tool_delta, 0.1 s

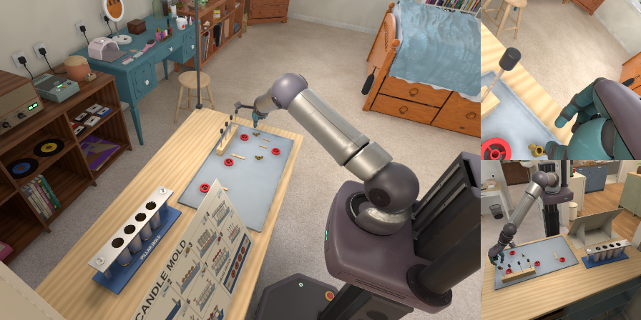R 135 808 1092, 1 99 12, 7 -12 99, 8, tips 15 30 124, 15 64 125, 6 43 74, -10 40 66, -21 39 59. Base. Camera 891, 5 70 72, 100 -8 0

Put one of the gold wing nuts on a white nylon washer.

R500500500500500500504t500494501i500507502m500500506r500500500l500500500 B500500500
